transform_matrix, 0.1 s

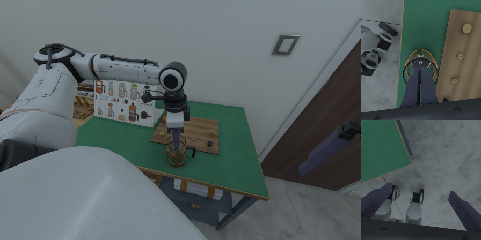R 422 -128 235, 0 0 -100, 0 -100 0, 128. L 348 273 122, 0 0 -100, 72 69 0, 4. Base. Head 42 40. Camera 132 57 492, 57 51 -64, 67 -74 0
right matrix: 1.000 -0.001 0.000 0.422 -0.001 -1.000 0.001 -0.128 0.000 -0.001 -1.000 0.235; gripper: 0.128
left matrix: -0.694 0.720 0.002 0.348 0.720 0.694 0.000 0.273 -0.001 0.002 -1.000 0.122; gripper: 0.004
base: 0.000 0.000 0.000
head: 0.736 0.699

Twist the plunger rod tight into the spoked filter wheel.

right matrix: 1.000 -0.001 -0.001 0.422 -0.001 -1.000 0.001 -0.128 -0.001 -0.001 -1.000 0.235
left matrix: -0.772 0.636 0.002 0.347 0.636 0.772 0.000 0.273 -0.001 0.001 -1.000 0.121; gripper: 0.017
head: 0.733 0.700
